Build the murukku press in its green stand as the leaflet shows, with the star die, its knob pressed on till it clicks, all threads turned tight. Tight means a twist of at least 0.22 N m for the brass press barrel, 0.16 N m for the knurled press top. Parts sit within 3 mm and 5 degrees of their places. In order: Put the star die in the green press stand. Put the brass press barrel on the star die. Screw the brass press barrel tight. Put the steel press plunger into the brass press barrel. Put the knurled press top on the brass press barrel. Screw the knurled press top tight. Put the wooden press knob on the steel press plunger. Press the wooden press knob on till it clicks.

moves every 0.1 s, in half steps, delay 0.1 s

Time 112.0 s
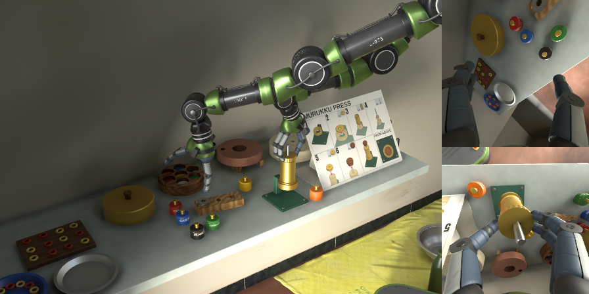C527 R548718660486599495408486463049t500466645i512533646m488532646e622636672 L463706612459588523577548457126t500575645i512426647m488426647e555619598

R505500497498638500500
R505500495498638500500
R503500495498636500500
R503500495498636500500
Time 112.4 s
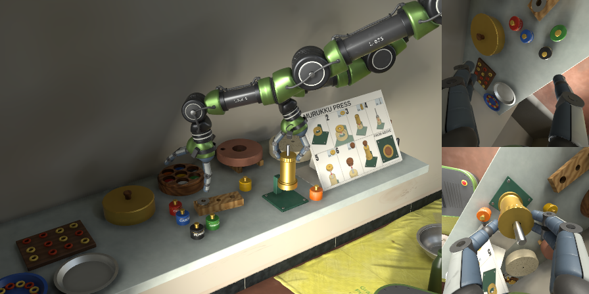C527 R548718659488599507411486544049t500467645i512533646m488533646e623638676 L463706612459588523577548457126t500575645i512426647m488426647e555619598

R502500498498636500500t500523494i500481496m500482496
R502500498498636502500
R500500498498636502500
R500500500498638502500
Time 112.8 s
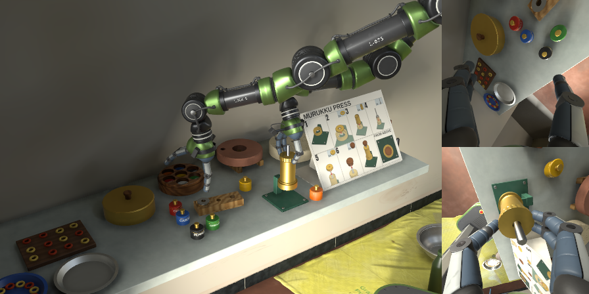C527 R548718659496599514473485595049t500467645i512533647m488533646e631645678 L463706612459588523577548457126t500575645i512426647m488426647e555619598

R500500500498638500500
R500500502500636500500
R500500502500636500500
R500500502500632502500
